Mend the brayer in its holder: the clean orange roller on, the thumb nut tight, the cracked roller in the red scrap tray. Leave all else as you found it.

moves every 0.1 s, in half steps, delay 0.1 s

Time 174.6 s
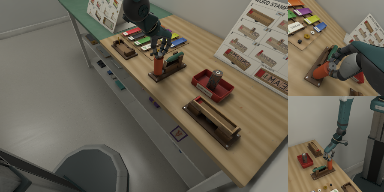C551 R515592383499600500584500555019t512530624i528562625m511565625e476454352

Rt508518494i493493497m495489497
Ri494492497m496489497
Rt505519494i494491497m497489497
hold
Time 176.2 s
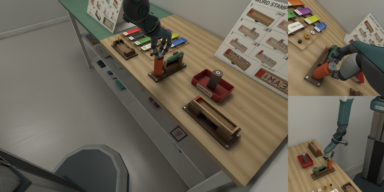C551 R515592383499600500584500555018t508531624i531561625m512567625e476454352

Rt510515496i495493498
Rt509516494i494493497m497490496
Rt508517494i493493497m496490497
Ri493492497m495490497
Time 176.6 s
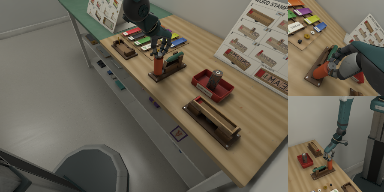C551 R515592383499600500584500555019t514530625i528563626m511565625e476454352

Rt506518494i494492497m495489497
Ri495491497m496490497
Rt504519494i495491497m498490497
Rt500500499i497500499m497499500
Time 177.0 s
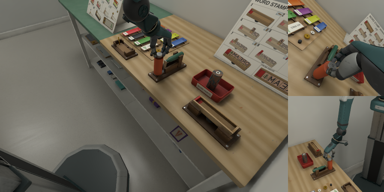C551 R515592383499600500584500555019t521529624i521566625m505560624e476454352

Rt500497500i499503500m496502501
Rt499495500i500505500m495504501
Rt498496500i502503500m498505500
Rt493497500i507500500m503507500
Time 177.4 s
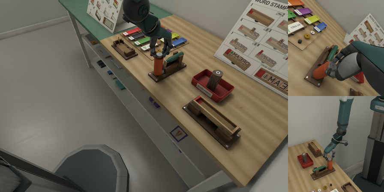C551 R515592383499600500584500555024t522526624i518570625m500562625e476454352

Rt488500500i511496500m509507500
Rt486502500i512494500m512506500
Rt491504500i507494500m509502500
Rt498510499i501492499m505496499
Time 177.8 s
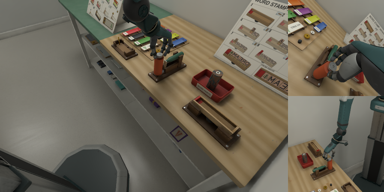C551 R515592383499600500584500555028t511525624i529567625m507569625e476454352

Rt505517497i495490498m500491498
Rt507519495i494489497m498489497
Rt510515496i495492498m497489497
Rt510515496i495493498
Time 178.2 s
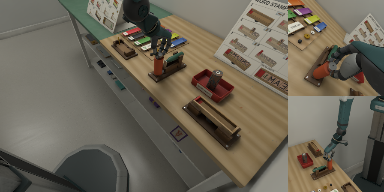C551 R515592383499600500584500555018t508531624i530561625m512566625e476454352

Rt510515496i494493498m497490497
Rt509517495i494493497m496490497
Rt509517494i494493497m495490497
Rt508518494i494492497m495490497
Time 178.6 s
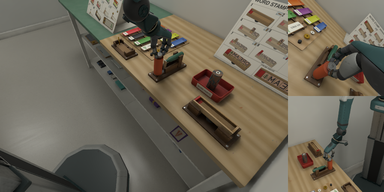C551 R515592383499600500584500555019t514529625i527563626m510564625e476454352

Ri494491497m496489497
Rt505519494i495490497m497490497
Ri496490497m498491497
Rt500499499i498502499m497501500
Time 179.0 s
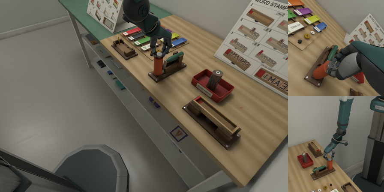C551 R515592383499600500584500555018t521529625i520566625m504560624e476454352

Rt500496500i500505500m496504501
Rt499495500m497505501
Rt495496500i505502500m501506501
Rt490498500i510498500m507507500
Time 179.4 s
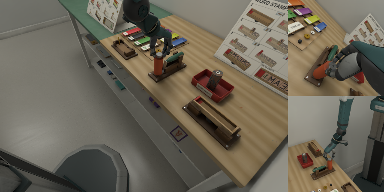C551 R515592383499600500584500555024t522526624i519570625m500562625e476454352

Rt486501500i512495500m511507500
Rt488503500i510493500m510505500
Rt495507499i503493499m506499499
Rt502514497i497490498m501493498
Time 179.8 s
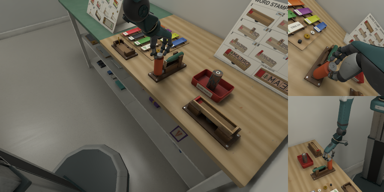C551 R515592383499600500584500555027t509526624i531566625m510570625e476454352

Rt507519496i494489498m498489498
Rt510515496i495492498m497489497
Ri495493498
Rt510515496m497490497
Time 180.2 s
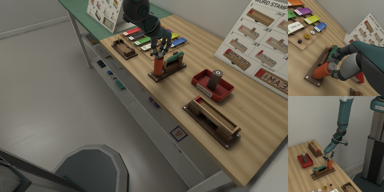C551 R515592383499600500584500555018t510530624i529561625m511566625e476454352

Rt509516495i494493497m497490497
Rt508517495i494493497m496490497
Rt508518494i493493497m496489497
Ri494492497m496489497
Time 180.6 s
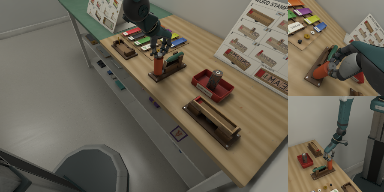C551 R515592383499600500584500555020t516529625i525564625m509563625e476454352

Rt506519494i494492497m496489497
hold
Rt500500499i497501499m497499500
Rt500497500i499504500m496503501
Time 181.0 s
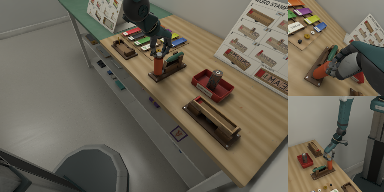C551 R515592383499600500584500555018t523529624i519566625m503559624e476454352

Rt500496500i500504500m496504501
Rt497496500i503503500m499505500
Rt492497500i508500500m505507500
Rt487499500i512496500m510507500
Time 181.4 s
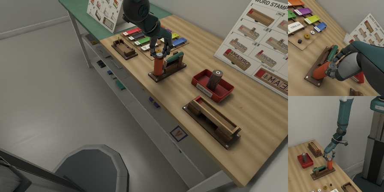C551 R515592383499600500584500555026t522526624i519570625m500563625e476454352

Rt486502500i511494500m511506500
Rt492505499i506493499m508501499
Rt500512498i499491499m503495499
Rt506518497i495489498m499490498
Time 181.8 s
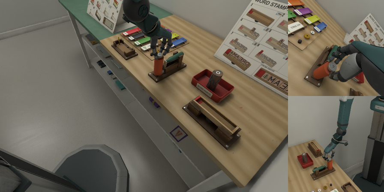C551 R515592383499600500584500555026t507526624i532565625m511570625e476454352

Rt507518496i494490498m498489498
Rt510515497i495493498m497489497
Rt511515496i495493498
Ri495493497
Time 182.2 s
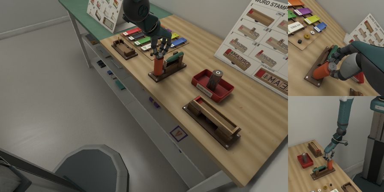C551 R515592383499600500584500555018t509531624i529561625m512566625e476454352

Rt509517494i494493497m496490496
Rt509517494i493493497m495489497
Rt509518494i493492497m495489497
Ri494492497m496488497
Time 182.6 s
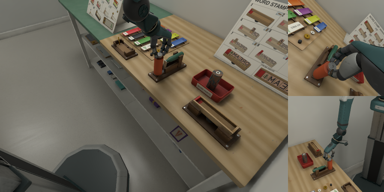C551 R515592383499600500584500555020t514529624i524565625m508564625e476454352

R500502498t508519494i495491497
Rm498491497
Rt505498499i498502499m496501500
Rt505496500i500505500m494504501
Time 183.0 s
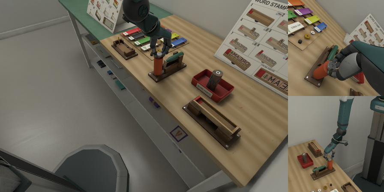C551 R515592383500600500584500555018t517529624i519566625m504559625e476454352

Rt503495500i502504500m496505501
Rt496496500i506501500m502507500
Rt490498500i510497500m508507500
Rt486501500i512494500m512507500
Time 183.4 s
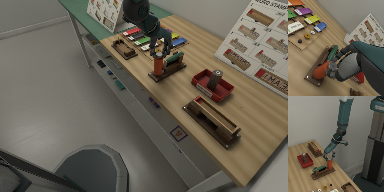C551 R515592383499600500584500555028t519525624i522570625m501565625e476454352

Rt490504500i508494500m510504500
Rt497509499i502493499m505498499
Rt504516497i496490498m501491498
Rt507519496i494489498m498488498
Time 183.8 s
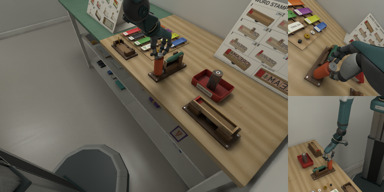C551 R515592383499600500584500555021t508529624i531562625m512568625e476454352

Rt510515496i495492498m497489497
Rt510515496i495493498m497489497
R500500500
Rt509516495i494494497m496489496
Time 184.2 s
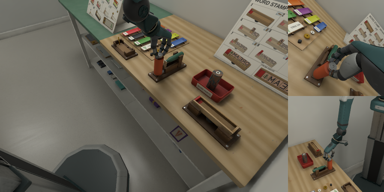C551 R515592383499600500584500555018t511530624i528561625m512566625e476454352

Rt510517494i494494497m495489496
Ri493494497m494488496
Rt510518494m495487496
Ri495493498
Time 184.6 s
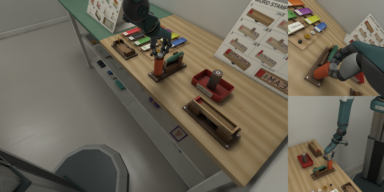C551 R515592383500600500584500555020t513529624i523563625m507565625e476454353

Rt509519494i496493498m498486496
Rt505515495i497494498m499490497
Rt506506498i498500499m497494498
Rt508498500i499506500m496499499
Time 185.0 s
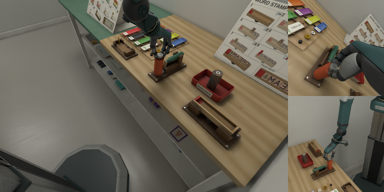C551 R515592383500600500583500555020t514529624i519564625m503564626e475454353

Rt508497500i500507500
Rt503496500i502505500m500501499
Rt497497500i505502500m502503500
Rt494498500i506499500m504504500
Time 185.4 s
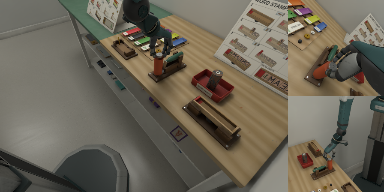C551 R515592383499600500584500555027t521525624i519570625m500563625e476454352

Rt499500500i501500500m500501500
Rt500499500i499500500m500501500
Rt498499500i500500501m504504500
hold
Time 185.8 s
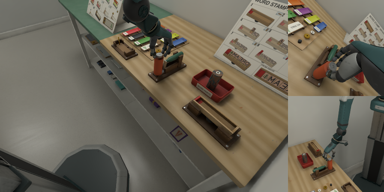C551 R515592383499600500584500555029t518524624i522570625m501566625e476454352

R500498500t497495500i502504500m504508500
R498492500500498498500i501504500
R498486500
R498484500
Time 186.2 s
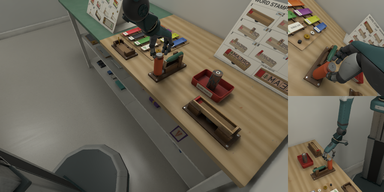C551 R515591383500600500583500555038t515520624i524573625m506574625e475453352

R498486500
R498490500
hold
hold
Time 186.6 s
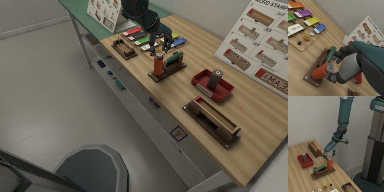C551 R514589383500600500583500555040t515519624i524574625m506575625e475451352

hold
Rt500499501i499502501m500499500
Rt500492502i498511502m499489494
Rt500481502i495521501m499473476
Rt500473499i493526498m500471463
Rt500477497i494521496m501482459
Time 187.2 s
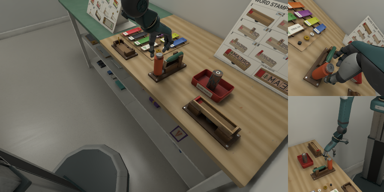C551 R514589383500600500583500555051t515507626i521590627m504555610e475450352

Ri496511497m501494473
Rm500499489
Rm500500495
Rt500501500i499499500
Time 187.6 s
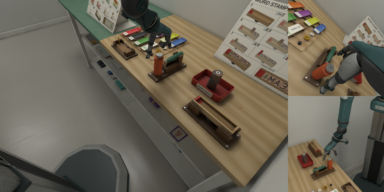C551 R514589383500600500583500555070t515489623i516605624m506543577e475450352

Rt500515501i499489501
Rt500516501
Rt500514501i500486501
Rt500512500i500487500
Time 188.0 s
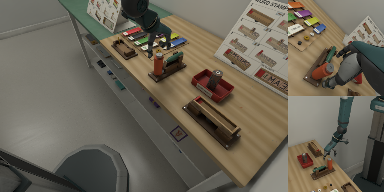C551 R514589383500600500583500555052t515502624i515595625m506544574e475450352

R500500500500500498500t500513500i500487500
Rt500512500i500489500
Rt500511500i500488500
R500500500500500498500t500501500i500497500
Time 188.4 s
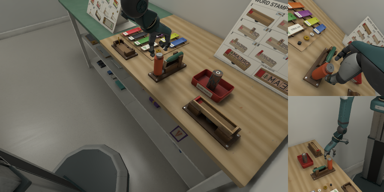C551 R514589383501600500583499555031t515516625i515579625m506544574e475451352

Rt501506499i501492499m500500498
Rt500502500i500497500m501500500
R500502500t500504499i500494499
R500508500500500500500t500499500i500501500m500500501
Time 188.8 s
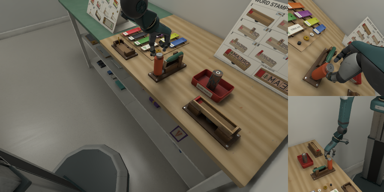C551 R514589383502600501583498556022t515521624i515572625m506544573e475451352

R500512500t500506499i500495499m500500499
R500514500t500499500i500501500m499500500
R500514500t500506499i500495499m500500499
R500512500t500498501i500503501m500500501
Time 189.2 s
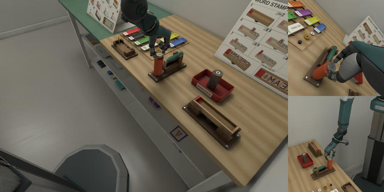C551 R514591383502600501583498556019t515523624i515570625m506543573e475453352

R500508500
R500504500
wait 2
Rt500505500i500495500
hold
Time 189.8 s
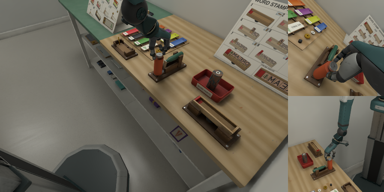C551 R514593383502600501583498556021t515522625i515573625m506543574e476455353

Rt500502500i500498500
Rt501512497i501489497m500500499
Rt502522493i503479493m500500497
Rt504534486i505468486
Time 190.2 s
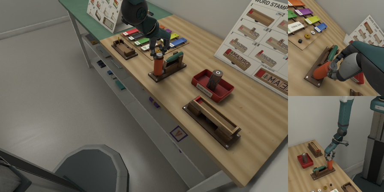C551 R514593383502600501583498556014t515527624i516568625m506543574e476455353

Rt505542478i507460478m500500497
Rm500500497
Ri507460478m500500497
Rm500500497
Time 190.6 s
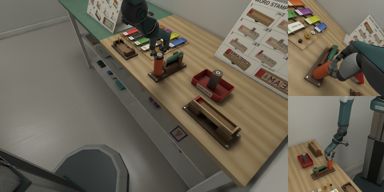C551 R514593383502600501583498556009t515531623i516566624m506544570e476455353

Rm500500497
hold
R500500500502502500500m500500497
R500500500504504502500
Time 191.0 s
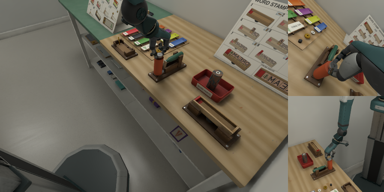C551 R514593383502600501583498556009t515531623i516566624m507544567e476455353

R500498500504506502500
R502498498504506502500t506540479m500501498
R502500498504506502500
R500500498504506502500
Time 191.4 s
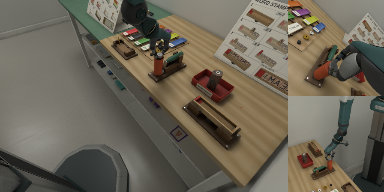C551 R514593383500600503585498552009t514531623i516566624m507544564e476455352

R500500498504506502500
R500500498504506502500
hold
R500500498504504502500
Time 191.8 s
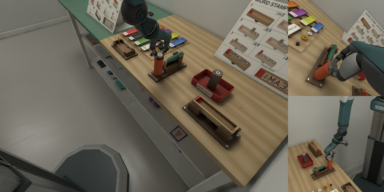C551 R514593383499600506588498548009t514531623i516566625m507545563e476455352

R502500498504506502500
R502500498504506502500
R500500498504506502500t509540479
R500500498504506502500
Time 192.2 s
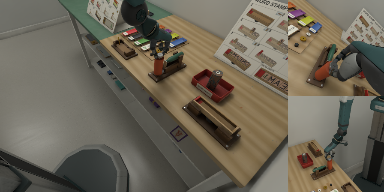C551 R515593382498600508589498545009t513531623i517566625m507545563e476455352

R502500498504506502500
R502500496504506500500
hold
R500500498
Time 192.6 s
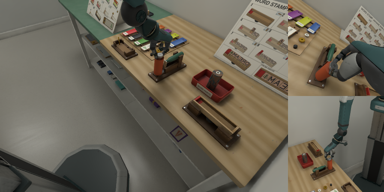C551 R515593382497599511591498541009t512531623i517566625m507545563e476455352

Rt511540479
hold
hold
R502500498502502502500
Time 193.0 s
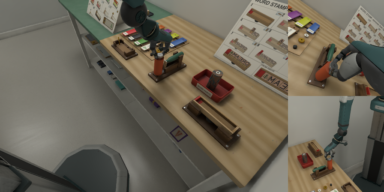C551 R515593382497599512591498541009t513531623i517566625m507545563e476455352

R502500498502504502500
R500500498504506502500t512540478i507460478
hold
R502500496502504500500
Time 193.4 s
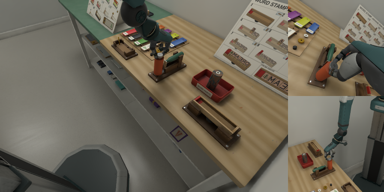C551 R515593382496599513592498539009t513531623i517566625m507545563e476456352

hold
hold
hold
R502500496502502500500
R502500496504504500500
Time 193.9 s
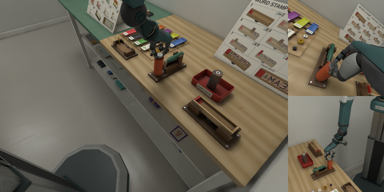C551 R514593383496599514593498538009t513531623i516566624m507545563e477456352

R502500494504506502500
R502500494504506502500
Rt514541478i508460479
hold
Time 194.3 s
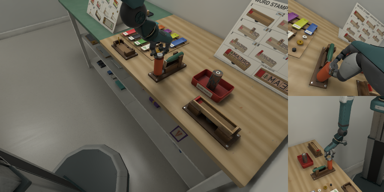C551 R514593383496599516594498535009t513531623i516566624m507545563e477456352

hold
R502500494502504500500
R502500494504506502500
R502498494504506502500
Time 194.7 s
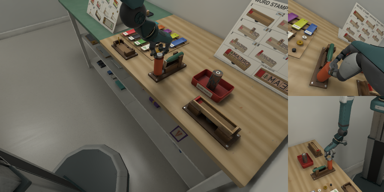C551 R514593383496598517594498534009t514531623i516566625m507545563e477456352

R502498494504506500500
hold
hold
Rt509532486i505468486
R502500496t503512497i501489497
